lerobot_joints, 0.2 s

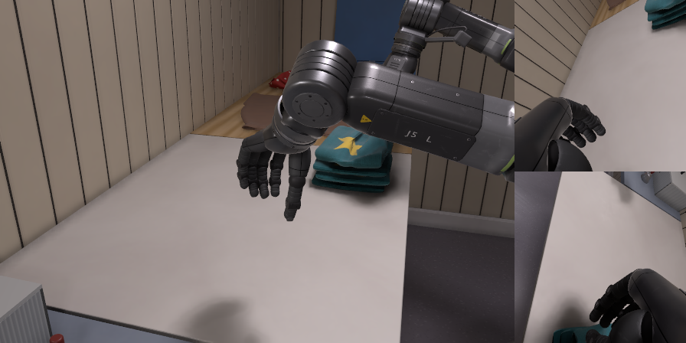R joints 122 36 -94 117 96 -74 29, 412 -70 188, -8 -27 -96, 62 74 -26, 9, tips 16 35 123, 21 58 125, 4 60 125, -13 61 121, -28 63 110. L joints 101 46 -76 54 114 -79 -58, 631 326 183, 8 -3 -100, -43 90 -7, 52, tips 15 -14 124, 21 -80 125, 4 -80 125, -13 -80 122, -28 -83 109. Torso joints 207. Base. Camera 597 944 479, 10 -92 -38, -99 -10 -1
{"right_j1.pos": 122.0, "right_j2.pos": 36.2, "right_j3.pos": -94.4, "right_j4.pos": 116.6, "right_j5.pos": 96.1, "right_j6.pos": -73.7, "right_j7.pos": 29.0, "right_grip.pos": 9, "right_thumb_x.pos": 15.6, "right_thumb_y.pos": 35.2, "right_thumb_z.pos": 123.2, "right_index_x.pos": 21.0, "right_index_y.pos": 58.4, "right_index_z.pos": 124.5, "right_middle_x.pos": 4.2, "right_middle_y.pos": 59.7, "right_middle_z.pos": 124.6, "right_ring_x.pos": -12.5, "right_ring_y.pos": 61.3, "right_ring_z.pos": 121.4, "right_little_x.pos": -27.9, "right_little_y.pos": 62.7, "right_little_z.pos": 109.5, "left_j1.pos": 100.7, "left_j2.pos": 46.3, "left_j3.pos": -76.0, "left_j4.pos": 53.8, "left_j5.pos": 114.3, "left_j6.pos": -79.2, "left_j7.pos": -57.6, "left_grip.pos": 54, "left_thumb_x.pos": 15.4, "left_thumb_y.pos": -13.5, "left_thumb_z.pos": 124.4, "left_index_x.pos": 20.8, "left_index_y.pos": -80.2, "left_index_z.pos": 125.1, "left_middle_x.pos": 3.9, "left_middle_y.pos": -80.3, "left_middle_z.pos": 125.2, "left_ring_x.pos": -12.6, "left_ring_y.pos": -80.4, "left_ring_z.pos": 121.8, "left_little_x.pos": -28.0, "left_little_y.pos": -83.0, "left_little_z.pos": 108.9, "t1.pos": 207.3, "forward.pos": 0.0, "left.pos": 0.0, "turn_left.pos": 0.0}

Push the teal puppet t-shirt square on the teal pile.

{"right_j1.pos": 123.5, "right_j2.pos": 40.9, "right_j3.pos": -95.2, "right_j4.pos": 120.8, "right_j5.pos": 92.1, "right_j6.pos": -73.6, "right_j7.pos": 36.8, "right_grip.pos": 9, "right_thumb_x.pos": 15.2, "right_thumb_y.pos": 36.5, "right_thumb_z.pos": 123.5, "right_index_x.pos": 20.9, "right_index_y.pos": 58.0, "right_index_z.pos": 124.5, "right_middle_x.pos": 4.2, "right_middle_y.pos": 59.5, "right_middle_z.pos": 124.6, "right_ring_x.pos": -12.5, "right_ring_y.pos": 61.2, "right_ring_z.pos": 121.5, "right_little_x.pos": -27.9, "right_little_y.pos": 62.6, "right_little_z.pos": 109.5, "left_j1.pos": 100.7, "left_j2.pos": 46.2, "left_j3.pos": -76.0, "left_j4.pos": 53.7, "left_j5.pos": 114.3, "left_j6.pos": -79.1, "left_j7.pos": -57.6, "left_grip.pos": 54, "left_thumb_x.pos": 15.4, "left_thumb_y.pos": -13.3, "left_thumb_z.pos": 124.4, "left_index_x.pos": 20.7, "left_index_y.pos": -80.4, "left_index_z.pos": 125.1, "left_middle_x.pos": 3.9, "left_middle_y.pos": -80.1, "left_middle_z.pos": 125.2, "left_ring_x.pos": -12.5, "left_ring_y.pos": -80.6, "left_ring_z.pos": 121.9, "left_little_x.pos": -28.0, "left_little_y.pos": -83.2, "left_little_z.pos": 108.8, "t1.pos": 207.4, "forward.pos": 0.0, "left.pos": 0.0, "turn_left.pos": 0.0}
